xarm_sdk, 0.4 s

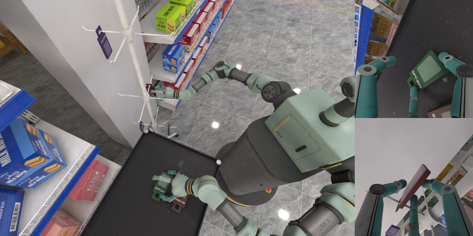R 568 -646 818, 86 -51 -5, 51 86 -5, 36, tips 0 -26 147, 22 13 147, -22 13 147. L 686 -55 893, 67 -45 -59, -73 -51 -45, 101, tips 0 67 147, 43 -25 147, -51 -30 147. Camera 652 76 1678, -17 -47 -87, -94 35 -1
right.set_servo_cartesian([568.1, -646.0, 818.2, -138.0, 85.9, -169.0])
right.set_gripper_position(214)
right.move_thumb(0.0, -26.1, 146.7)
right.move_index(22.3, 13.3, 146.7)
right.move_middle(-22.2, 12.7, 146.6)
left.set_servo_cartesian([685.9, -55.5, 893.3, -142.6, -42.6, -82.3])
left.set_gripper_position(603)
left.move_thumb(0.0, 66.5, 147.2)
left.move_index(43.1, -24.9, 146.6)
left.move_middle(-50.7, -30.0, 146.9)

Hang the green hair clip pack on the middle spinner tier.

right.set_servo_cartesian([568.5, -646.3, 817.7, -138.3, 85.9, -169.2])
right.move_thumb(0.0, -26.0, 146.6)
right.move_index(22.2, 13.9, 146.8)
right.move_middle(-21.8, 12.0, 146.7)
left.set_servo_cartesian([685.7, -55.6, 890.9, -142.6, -42.4, -82.3])
left.set_gripper_position(428)
left.move_thumb(0.0, 51.1, 146.9)
left.move_index(31.8, -18.6, 145.5)
left.move_middle(-35.8, -20.0, 145.8)
